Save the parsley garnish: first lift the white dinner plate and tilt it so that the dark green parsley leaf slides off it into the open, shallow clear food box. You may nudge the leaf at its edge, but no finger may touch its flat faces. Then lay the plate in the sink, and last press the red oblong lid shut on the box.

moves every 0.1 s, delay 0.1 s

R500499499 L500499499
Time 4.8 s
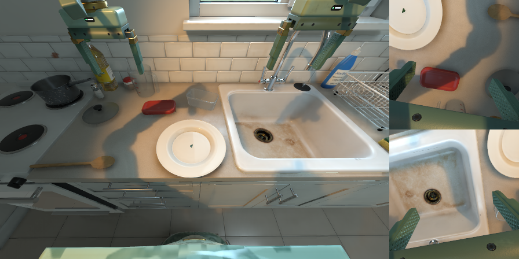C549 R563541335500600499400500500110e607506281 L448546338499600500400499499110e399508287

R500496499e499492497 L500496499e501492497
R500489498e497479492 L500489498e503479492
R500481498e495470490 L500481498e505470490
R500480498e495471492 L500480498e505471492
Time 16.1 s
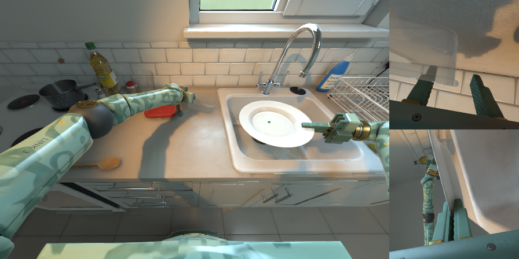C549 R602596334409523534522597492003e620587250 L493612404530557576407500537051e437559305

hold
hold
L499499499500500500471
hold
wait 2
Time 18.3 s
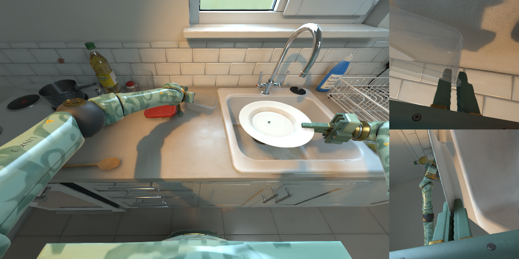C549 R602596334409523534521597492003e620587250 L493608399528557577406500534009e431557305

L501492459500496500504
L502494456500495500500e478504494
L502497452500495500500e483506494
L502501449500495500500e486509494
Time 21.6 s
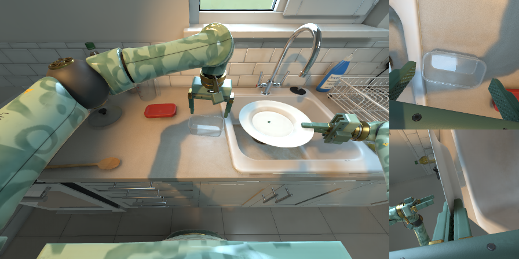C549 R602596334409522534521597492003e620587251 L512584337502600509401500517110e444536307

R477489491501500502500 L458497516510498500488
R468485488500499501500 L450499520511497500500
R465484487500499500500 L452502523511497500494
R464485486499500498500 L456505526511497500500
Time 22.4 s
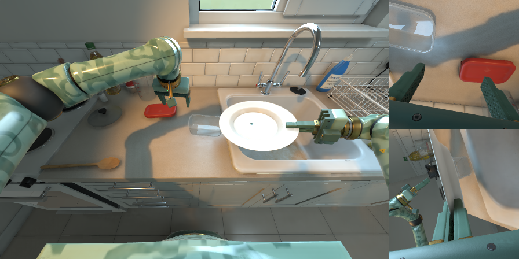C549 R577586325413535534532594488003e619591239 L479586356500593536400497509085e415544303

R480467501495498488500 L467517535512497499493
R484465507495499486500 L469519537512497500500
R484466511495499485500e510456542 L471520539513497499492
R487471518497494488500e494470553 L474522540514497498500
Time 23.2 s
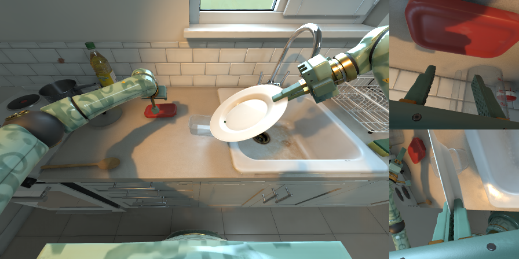C549 R560564334433574512572568485003e622563272 L454605390498573568400498498055e408561298

R483480523502487491500e470472540 L499503506
R482481520502487491500 L501499499
R480482518502487492500
R479484516503486491500
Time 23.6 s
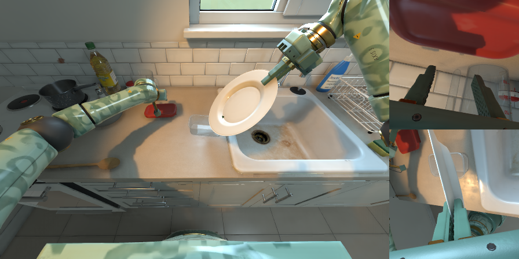C549 R553557345446584498584554503003e608550291 L453609396497567574400500497055e410564298

R479484514503486491500e468464522
R478484511503486491500e469461516
R477484509505487491500e468465512 Le501497499
R477486506505486491500e467468509 L500499499e500499500
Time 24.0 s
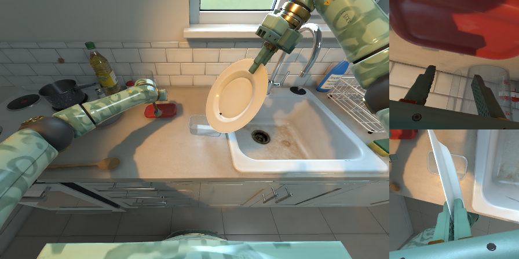C549 R542551353465593490589537527003e590531302 L453609396498567575400500497055e411564298

R477488503505486491500e468471506 Le499502501
R476488501506486491500
R476488498507486491500
R477489495506486491500e473482501 Le500501500
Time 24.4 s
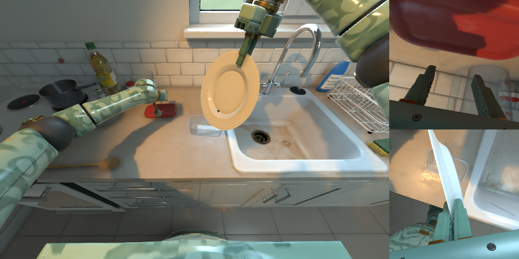C549 R532546354483598492585519549003e577521304 L453609396498567574400500497055e411564298

R477490493506486491500e477480498 Le500501500
R478492491507487491500e483482498
R480493489508486492500
R482494488508486493500
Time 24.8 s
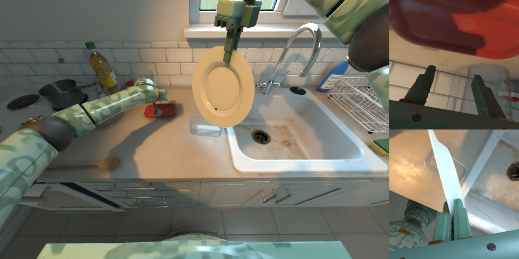C549 R522543351499600500574500567003e570514303 L453608396498567574400500497055e410564298

R483494489508486493500e492490498
R485496490508485492500
R487496491509485492500
R489498491510486493500
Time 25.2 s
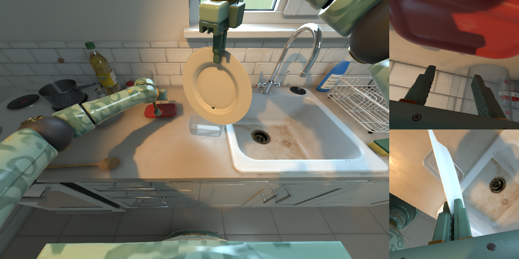C549 R516542348508599512558485580003e567512302 L453608396498567575400500497055e411564298

R491499491511486494500
R493500490511486495500
R494501489510486495500
R496502489510486495500
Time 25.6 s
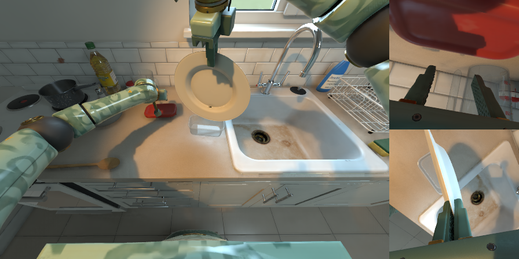C549 R511542344512594531537467587003e569514303 L453609396498567574400500497055e411564298

R498503488511486496500
R501504485511486497500
R503505481511486498500
R505506479511486498500
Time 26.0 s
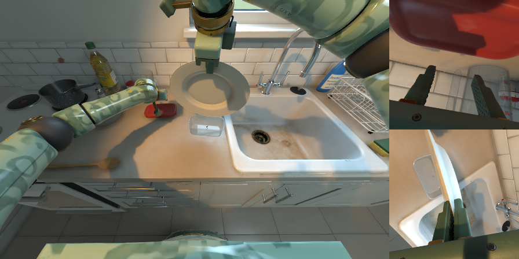C549 R510545338507586551513448585003e576521304 L453609396498567574400500497055e411564298

R506508477512487498500
R505512473514492499500
R502515470515497500500
R500510479510499500500
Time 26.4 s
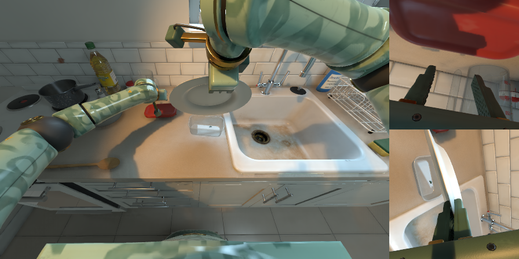C549 R512551327499573568499432573003e582525303 L453609396498567574400500497055e410564298

hold
hold
R501497500502500500500
hold
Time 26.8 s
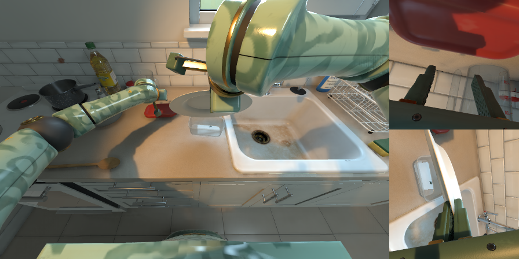C549 R513553324499571571498429571003e582524303 L453609396498567575400500497055e411564298

hold
hold
R496490503499504500500 L500508511500501500500
R492483507497509500500 L501517520500502500500
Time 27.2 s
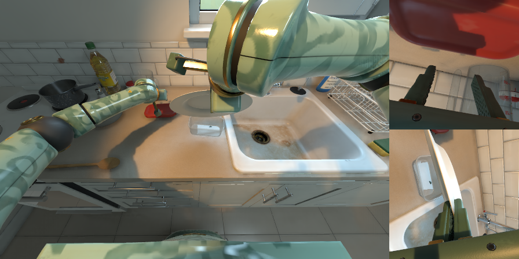C549 R513552324499571570499430571003e581522303 L453609397498567575400500497055e412565299

R491480508496511501500 L501523515500502500500
R493480507496511501500 L500524503
R497481507496512501500 L500515487501501500500
R500482507495514502500 L500506473
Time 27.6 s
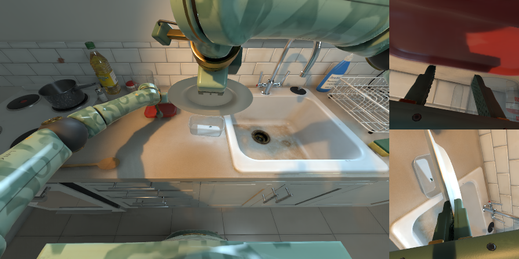C549 R510546327510577563510436576003e575513301 L454618402499567574400500499055e418567299

R504483507494515503500e493485495 L500502466e472505486
R509484507494515503500e498487494 L500502464e474503486
R514487508494515503500e503482490 L500502470499500500500
R518489508495515503500e507482488 L500500477
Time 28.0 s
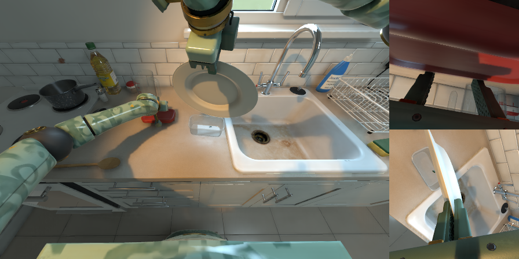C549 R512540331520585549531447579003e572506299 L454620389500566575400500500055e407570294

R522491508495515504500e511487490 L500487488499501501500
R525492507495515505500 L500473499498502502505
R530494507495516505500 L501475502495506505500
R532497507494516505500 L501486499492510509508
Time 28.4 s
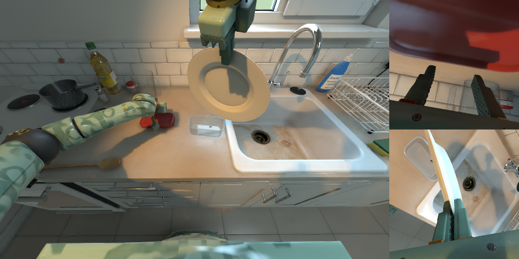C549 R521536335525591534552458574003e576500295 L454614383500567574400499501056e402568292

R534498508494515506500 L501490497491512511500
R535499507495515506500 L501492496491512510505
R538501506496516507500 L501492496491513510500
R538502506496516507500 L501493495492514510504
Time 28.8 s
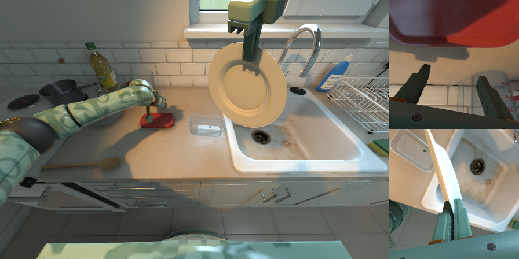C549 R539537339521596516575473560003e588501291 L454609383501577563404484522069e403560296

R539504506496516507500 L500494495492514509500
R540505505496515507500 L500495495491514508505
R540507504497515508500 L500494494491514508500
R541509504497516509500 L501495493491514508504
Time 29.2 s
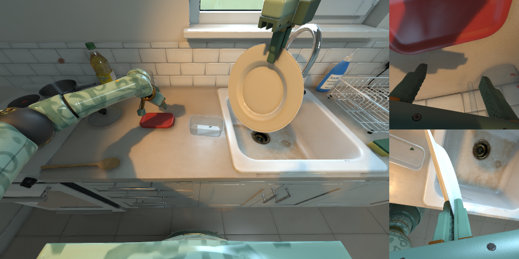C549 R556540342512599505590487541003e600506288 L454607381503585552414475545078e405555297

R540510503497516509500 L501496494492515507500
R539511503497516509500 L500497494492516507505
R538513502498515509500 L499498493492515506500
R537515501499516509500 L500498492492515506504
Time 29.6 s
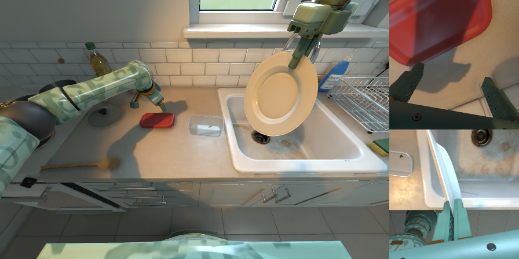C549 R572545344500600500598500521003e608511284 L454605379504591542428473564087e406553299

R535516499500516509500 L501499491492516505500
R534517498500515509500 L500499491491516504505
R531519498500515509500 L499500491491516504500
R528521498500516510500 L500501491492516504505
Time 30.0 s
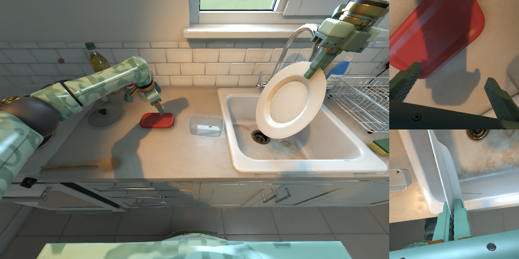C549 R590555344484599502598516494003e620522276 L454605375505596526451479585096e410552301

R526522497501516510500 L500502491493516503500
R523523496502516509500 L500502490492517502504
R520525495502515509500 L500503489492517502500
R517525495502515510500 L500503489492516502505
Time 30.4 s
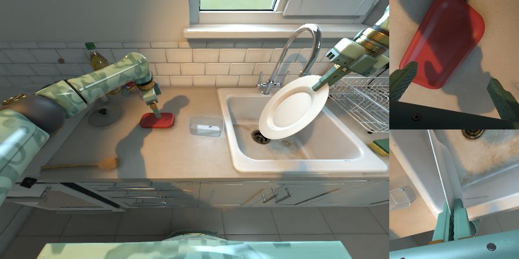C549 R601566344472595511590530470003e628531267 L454606371506599513476489596105e413552302

R513527495503515509500 L499504489492516501500
R510529495504515509500 L500504490493516500500
R506529494505515509500 L500503493496509500500
R502530495505515509500 L499501497499503500500
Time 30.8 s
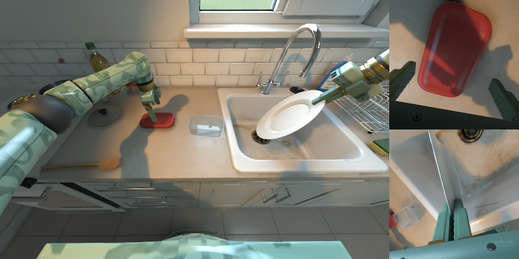C549 R607578343464591523578542454003e633537258 L454608367506600501498499600110e416553303

R498532495505515509500
R495534496505515508500
R492536500506514507500
R490537506505512507500
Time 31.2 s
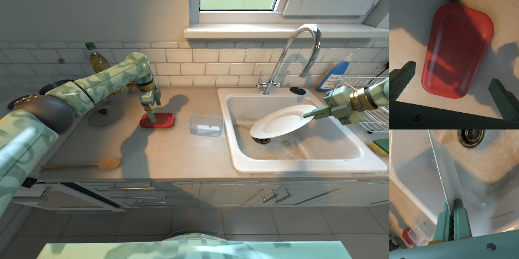C549 R607594341462583540559555441003e636542247 L454609366506600500500500600110e416553303

R490537518503507505500e496506518
R491535530 L500499500
R491535537
R490536535
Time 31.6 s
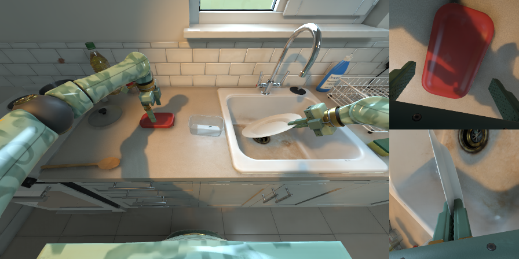C549 R604611349463579549549561437003e634545254 L454608366506600500500500600110e416553303

R487536534
R486535530
R490520518
hold
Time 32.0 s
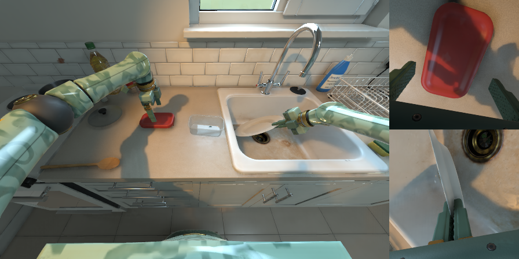C549 R600628364463580548549561437003e625554272 L454608366506600500500500600110e416553303

hold
hold
hold
R498497500502500502500
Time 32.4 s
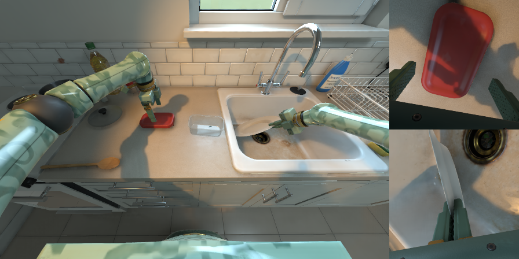C549 R599630366463580548549560437003e623555274 L454608366506600500500500600110e416553303

R499502499501500501500 L498506498500501500500
R502511496499500500500 L494517495500503500500e495506497
R504519494499500499500 L493525495500503500500
R506521491499500499500 L495525497500503500500
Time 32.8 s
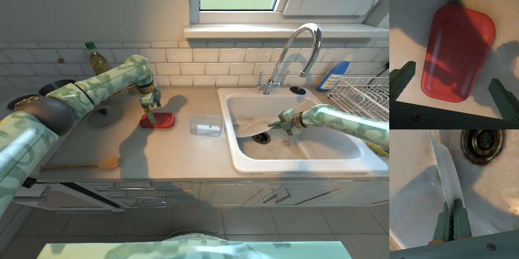C549 R600633365463580547549559436003e622557274 L453612366506600500502500600110e415554302

R509522487e500508498 L498520498500503500500
R511526484e500510497 L499513499
R513530483e499515496 L500508499500501500486
R512534483e496518497
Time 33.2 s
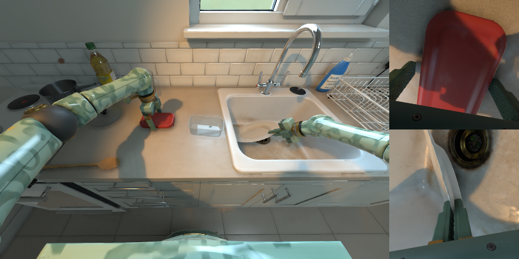C549 R604645360462579549548562438005e622564272 L452622365506600499506500600108e416559302

R510534486494500496507e492520500
R507531490493500495500e489518504
R502524496494500496525e488513508
R499513502496500497500e489507510
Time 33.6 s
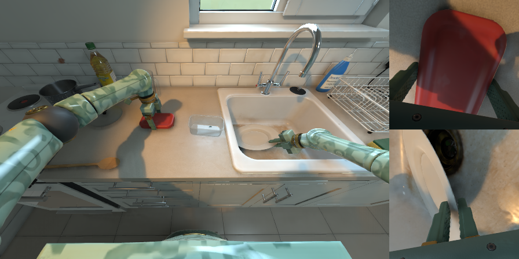C549 R607657355464581546550558436015e620571270 L452622365506600499507500600098e415559301

R497507505496501497524
R496506506497501497500
R495507505497500498525 L501494499
R496507506497500498500 L503482498
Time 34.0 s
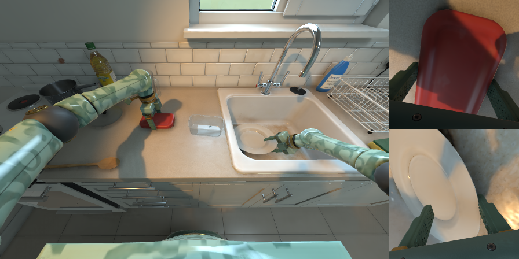C549 R607662356467585542552553433063e615574274 L452622365506600499507500600098e415559301

R496507506498500498520 L509473497501500500500
R495507505498500498500 L517471494
R497506502496500497500 L526472492501500501500
R502504498495500496500 L534475491502501502500
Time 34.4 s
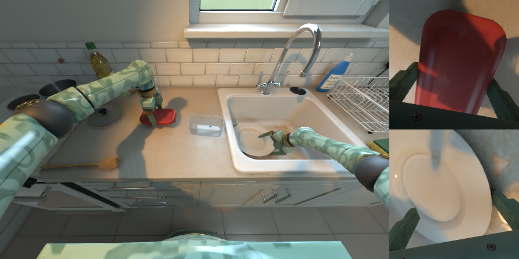C549 R605666359470587539554549431110e609577279 L456612364506600500507499600098e415555302

R505501494494500495500 L539478489502501502500
R504497494494500495500 L544481486502501501500
R504485495496500496500 L548484485502501501500
R503465495 L548489486502501502500
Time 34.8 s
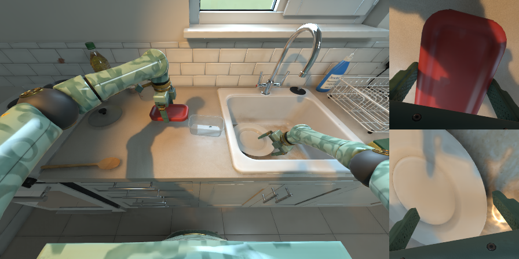C549 R606666357476592531557539427110e608575282 L473602359504600503508496600098e421549305

R503452494 L550491486502501502500
R502448493e527463486 L550494485502502501500
R500447494500500501500 L549497485502502501500
R499447493501500502500 L546501486502501502500
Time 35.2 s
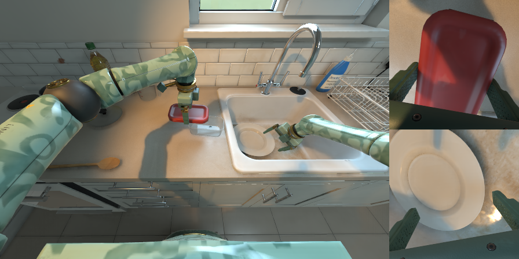C549 R607648355478593530557537427110e620560276 L495599353501600506510493599098e436546307

R500448492503500503500 L539505488502501502500
R500448491504499504500 L530509491503501501500
R499448490504499504500 L518508494
R498447488504500504500 L506504498
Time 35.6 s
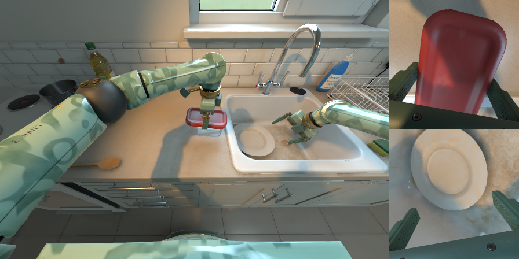C549 R607626352474591534556542429110e629550266 L513601348498600510512491599098e451546306

R499448485505500504500
R500449482505499505500
R501452479505499505500
R502454476506500505500
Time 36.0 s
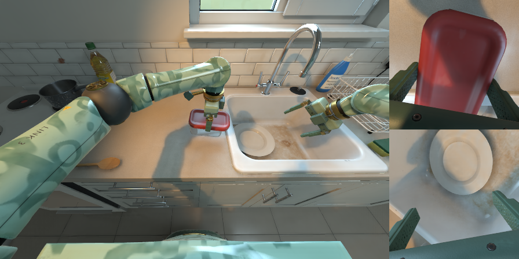C549 R607601344469586541552552432110e636543249 L515602347498599510512490599098e452547306

R502465480504500504500
R500483489502499502500
hold
L500500500500500501500
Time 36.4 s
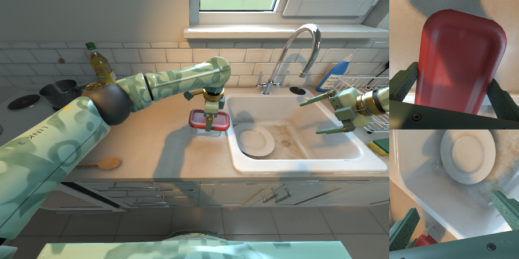C549 R608589338465582546550557435110e638541242 L515602348498599510512490599098e452547306

hold
hold
hold
L500499500
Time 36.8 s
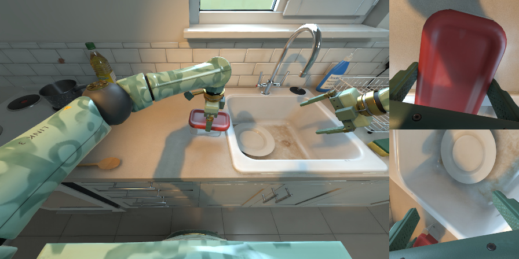C549 R608589338465582545550557435110e637541241 L515602347498599510512490599098e453547306

R501500501
hold
hold
hold
L499505500
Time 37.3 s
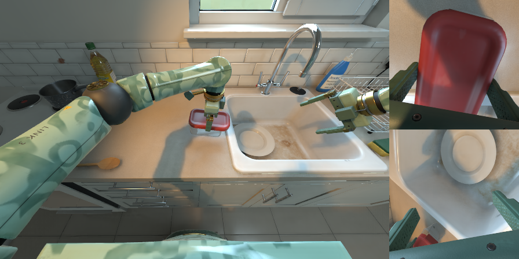C549 R608589338465582545550557435110e637541242 L515602347498599510512490599098e453547306

R500499499 L499510500
L500512500
L500512500
L501507504
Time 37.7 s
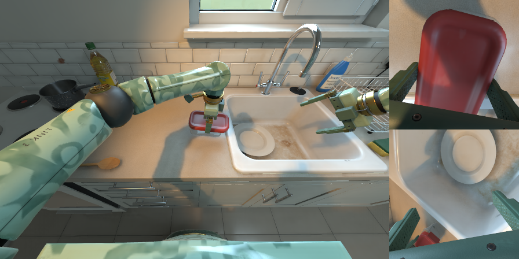C549 R608589338465582545550557435110e637541241 L515606348498599510512490599098e453549306

L501501508
L501499510
L501500510
L501503507495500502500
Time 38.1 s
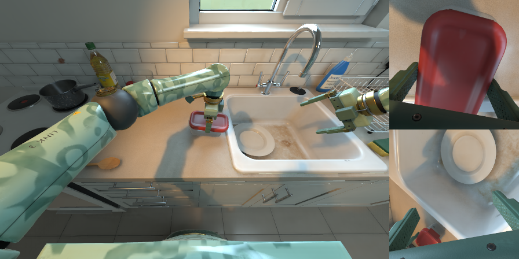C549 R608589338465582545550557435110e637541241 L515608351497599510512490599098e457550305

L499504503490500503500
L496503500493500502500
L492500500
L489499501
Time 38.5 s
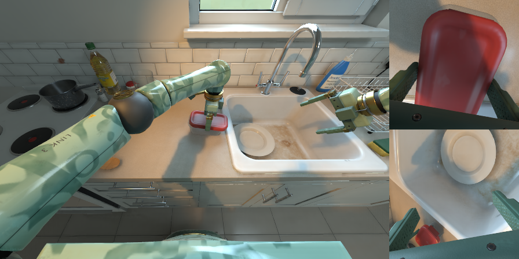C549 R608589338465582545550557435110e637541241 L514609353494600500512500599098e465550302

L489500501500500499500
L493502501500500497500
L497504500499500494500
hold
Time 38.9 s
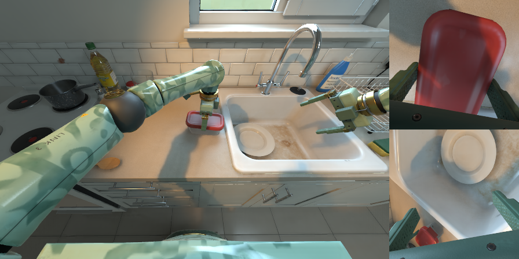C549 R608589338465582545550557435110e637541241 L511609353496600500512500599098e459551304

hold
L500500500
hold
hold
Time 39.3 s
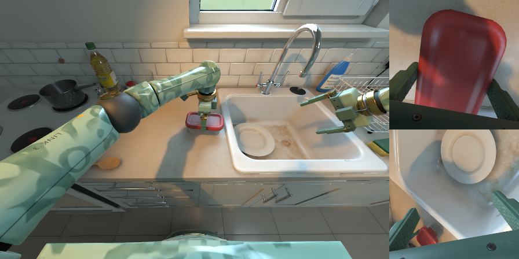C549 R608589338465582545550557435110e637541241 L510610353500600500512500599098e457552304

L500500499500500500513
hold
hold
hold
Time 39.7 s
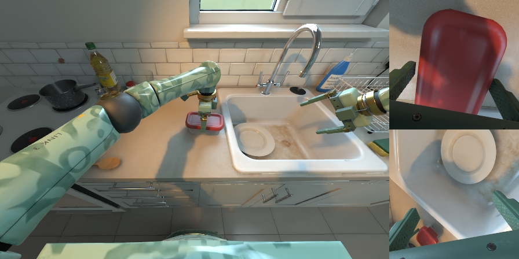C549 R608589338465582545550557435110e637541241 L510610353500600500512500599110e457552304

L500497500
L500484500
L500472499
L499476499
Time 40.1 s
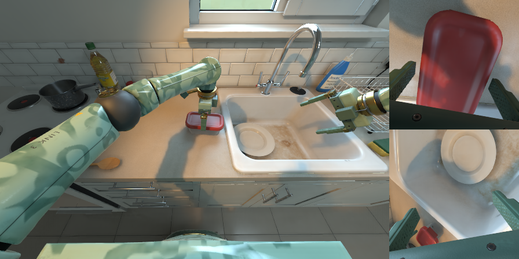C549 R608589338465582545550557435110e637541241 L511606353500600500512500599110e457550305

L499488499500500499465
L500496500
L500502500500500500460e500498500
L500507499500500500475e501500501
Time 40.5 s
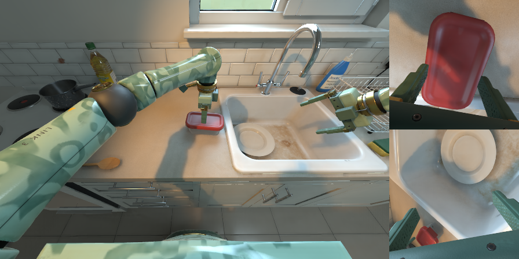C549 R608589338465582545550557435110e638541241 L510601353501600500512500599053e456547305

L500510500
L500512500
L500513499
L499511500
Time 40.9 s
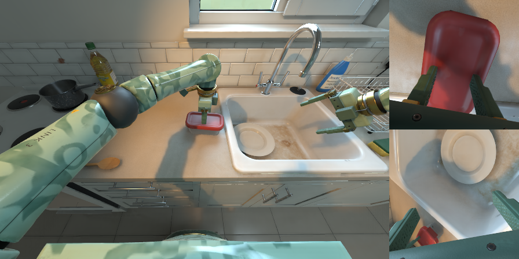C549 R608589338465582545550557435110e638541241 L511606353501600500512500599050e456549305

L499509500
L499512500
L499515500
L499515500
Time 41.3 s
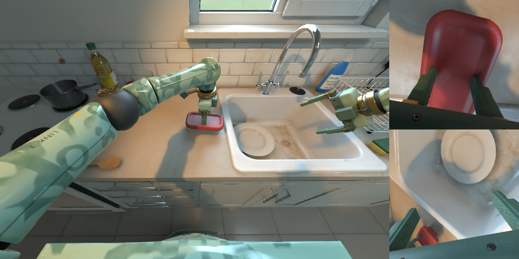C549 R608589338465582546550558436110e638541242 L511608354501600500512500599050e457550306

hold
hold
hold
R478500506497502505500 L493496499
R456500511494505509500 L486477498499500500510
